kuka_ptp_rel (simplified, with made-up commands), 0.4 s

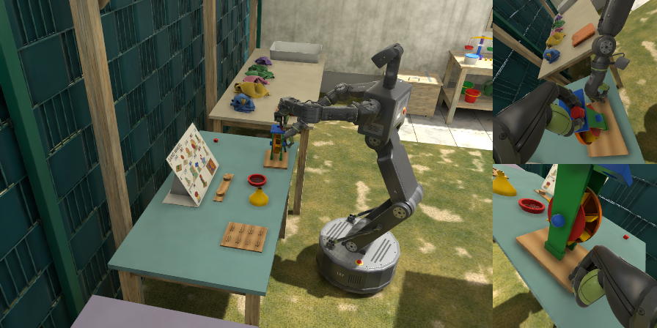R joints 75 -1 -119 54 125 -14 -12, 522 143 28, -15 28 -95, 66 74 11, 0, tips 21 44 80, 18 46 124, 6 44 75, -10 40 66, -22 38 60. L joints 108 59 -118 103 103 -40 -11, 500 226 226, 0 0 -100, -67 74 0, 19, tips 16 -29 124, 25 -62 126, 6 -62 125, -10 -43 56, -22 -42 51. Torso joints 465. Base. Camera -572 2114 1282, 49 -70 -52, -81 -59 2

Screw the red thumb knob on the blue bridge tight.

R: PTP_REL {A1 -0.25, A2 -0.04, A3 0.20, A4 -0.25, A5 -0.01, A6 -0.09, A7 -0.28}
L: PTP_REL {A1 -8.99, A2 -4.19, A3 10.64, A4 -13.53, A5 19.85, A6 -16.00, A7 -40.77}
L: GRIP(4.0)
SET_torso({t1 1.1})
